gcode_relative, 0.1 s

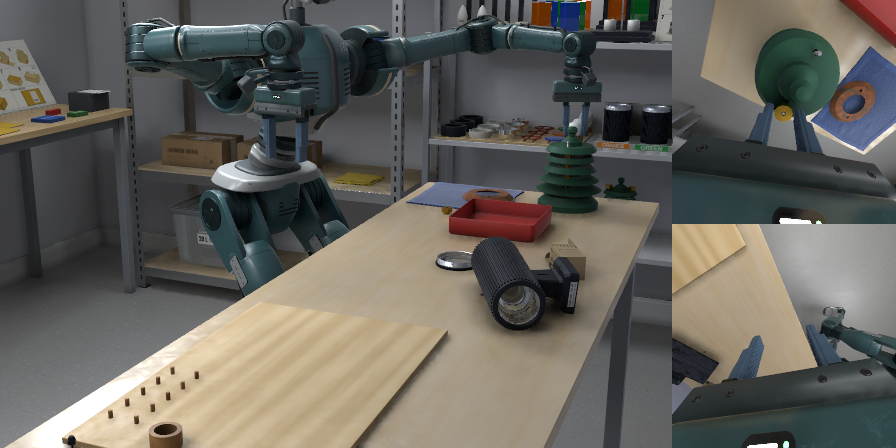R 444 -408 989, 0 0 -100, -99 -17 0, 61. L 521 460 932, 2 -1 -100, -80 -60 -1, 30. Base. Camera 1691 -1503 1311, -69 67 -27, 70 71 -1

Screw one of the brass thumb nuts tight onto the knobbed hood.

T2 G91 G1 X1.0 Y0.2 Z-1.0 A-0.3 B0.3 C10.9 S29.6
